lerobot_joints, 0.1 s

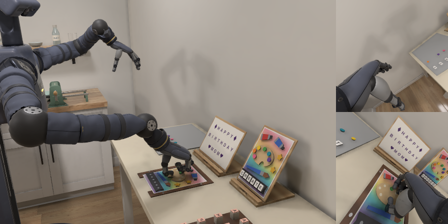R joints 40 75 -54 97 62 -44 24, 539 -438 6, 0 0 -100, 100 4 0, 13, tips 18 27 107, 18 66 107, 6 44 74, -10 40 65, -21 39 59. L joints 98 49 -71 120 72 -96 67, 498 168 280, 0 0 -100, -100 0 0, 96, tips 15 12 123, 21 -106 124, 4 -106 125, -13 -107 122, -28 -104 102. Torso joints 633. Camera 254 -1282 495, 28 91 -29, 95 -30 -4
{"right_j1.pos": 40.0, "right_j2.pos": 75.3, "right_j3.pos": -53.9, "right_j4.pos": 97.3, "right_j5.pos": 62.5, "right_j6.pos": -44.0, "right_j7.pos": 24.2, "right_grip.pos": 14, "right_thumb_x.pos": 17.7, "right_thumb_y.pos": 26.7, "right_thumb_z.pos": 106.6, "right_index_x.pos": 17.7, "right_index_y.pos": 66.3, "right_index_z.pos": 106.6, "right_middle_x.pos": 6.2, "right_middle_y.pos": 43.7, "right_middle_z.pos": 74.1, "right_ring_x.pos": -10.2, "right_ring_y.pos": 39.8, "right_ring_z.pos": 65.0, "right_little_x.pos": -21.3, "right_little_y.pos": 39.1, "right_little_z.pos": 59.2, "left_j1.pos": 97.7, "left_j2.pos": 48.6, "left_j3.pos": -71.1, "left_j4.pos": 119.9, "left_j5.pos": 71.7, "left_j6.pos": -96.1, "left_j7.pos": 67.1, "left_grip.pos": 100, "left_thumb_x.pos": 15.1, "left_thumb_y.pos": 12.0, "left_thumb_z.pos": 123.1, "left_index_x.pos": 21.1, "left_index_y.pos": -105.7, "left_index_z.pos": 124.2, "left_middle_x.pos": 4.0, "left_middle_y.pos": -106.2, "left_middle_z.pos": 125.3, "left_ring_x.pos": -12.5, "left_ring_y.pos": -106.9, "left_ring_z.pos": 121.6, "left_little_x.pos": -28.1, "left_little_y.pos": -104.4, "left_little_z.pos": 102.2, "t1.pos": 633.4}

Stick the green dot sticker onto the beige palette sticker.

{"right_j1.pos": 40.0, "right_j2.pos": 75.3, "right_j3.pos": -54.0, "right_j4.pos": 97.2, "right_j5.pos": 62.6, "right_j6.pos": -44.1, "right_j7.pos": 24.1, "right_grip.pos": 14, "right_thumb_x.pos": 17.6, "right_thumb_y.pos": 26.5, "right_thumb_z.pos": 106.6, "right_index_x.pos": 16.7, "right_index_y.pos": 67.3, "right_index_z.pos": 108.6, "right_middle_x.pos": 6.2, "right_middle_y.pos": 43.8, "right_middle_z.pos": 74.3, "right_ring_x.pos": -10.3, "right_ring_y.pos": 40.0, "right_ring_z.pos": 64.8, "right_little_x.pos": -20.7, "right_little_y.pos": 38.9, "right_little_z.pos": 59.2, "left_j1.pos": 97.7, "left_j2.pos": 48.5, "left_j3.pos": -71.1, "left_j4.pos": 119.7, "left_j5.pos": 71.6, "left_j6.pos": -96.1, "left_j7.pos": 67.1, "left_grip.pos": 100, "left_thumb_x.pos": 15.1, "left_thumb_y.pos": 12.0, "left_thumb_z.pos": 123.1, "left_index_x.pos": 21.1, "left_index_y.pos": -105.7, "left_index_z.pos": 124.2, "left_middle_x.pos": 4.0, "left_middle_y.pos": -106.2, "left_middle_z.pos": 125.3, "left_ring_x.pos": -12.5, "left_ring_y.pos": -106.9, "left_ring_z.pos": 121.6, "left_little_x.pos": -28.1, "left_little_y.pos": -104.4, "left_little_z.pos": 102.2, "t1.pos": 633.2}
